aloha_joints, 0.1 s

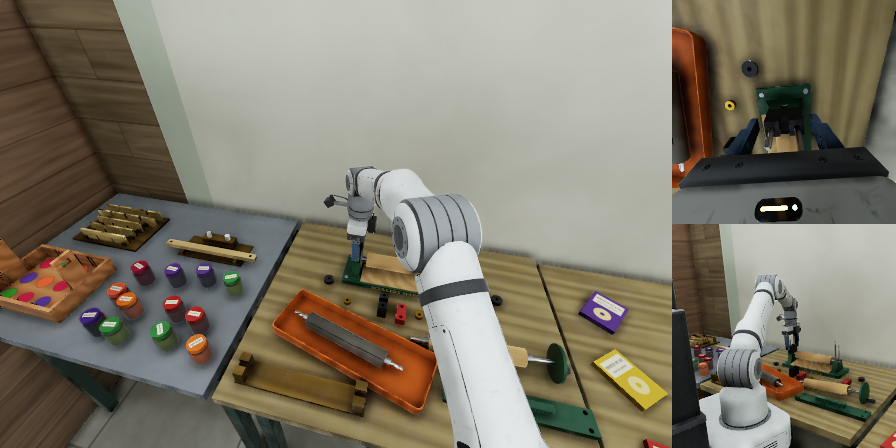R joints -37 54 62 0 64 115, 614 419 107, -1 0 -100, 98 22 -1, 73. Torso joints 481. Camera 1 188 728, 69 34 -63, 44 -90 0
[-0.647, 0.945, 1.080, 0.000, 1.122, 1.999, 0.66, 0.481]

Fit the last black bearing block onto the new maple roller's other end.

[-0.647, 0.918, 1.064, 0.000, 1.164, 1.999, 0.66, 0.482]
